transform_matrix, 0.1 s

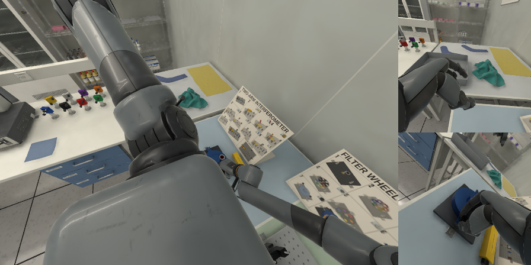R 306 251 57, -1 0 -100, -15 99 0, 12, tips 17 33 123, 25 61 124, 6 62 124, -13 40 64. L 217 646 225, 61 22 -76, 34 -94 -1, 37, tips 17 -9 124, 27 -83 125, 6 -44 75, -13 -40 66. Base. Head 66 53. Camera 80 68 760, 25 55 -79, 91 -41 0
right matrix: -0.988 -0.153 -0.005 0.306 -0.153 0.988 -0.001 0.251 0.005 0.000 -1.000 0.057; gripper: 0.012; thumb: 0.017 0.033 0.123; index: 0.025 0.061 0.124; middle: 0.006 0.062 0.124; ring: -0.013 0.040 0.064
left matrix: 0.721 0.336 0.606 0.217 0.252 -0.942 0.223 0.646 0.646 -0.008 -0.764 0.225; gripper: 0.037; thumb: 0.017 -0.009 0.124; index: 0.027 -0.083 0.125; middle: 0.006 -0.044 0.075; ring: -0.013 -0.040 0.066
base: 0.000 0.000 0.000
head: 1.150 0.918

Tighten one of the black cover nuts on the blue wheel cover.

right matrix: -1.000 0.030 -0.005 0.305 0.030 1.000 0.000 0.253 0.005 -0.001 -1.000 0.058; gripper: 0.000; thumb: 0.019 0.049 0.118; index: 0.024 0.053 0.122; middle: 0.006 0.053 0.121; ring: -0.013 0.040 0.061
left matrix: 0.721 0.337 0.606 0.217 0.252 -0.942 0.223 0.646 0.646 -0.008 -0.763 0.225; gripper: 0.038; thumb: 0.017 -0.010 0.124; ring: -0.013 -0.041 0.066
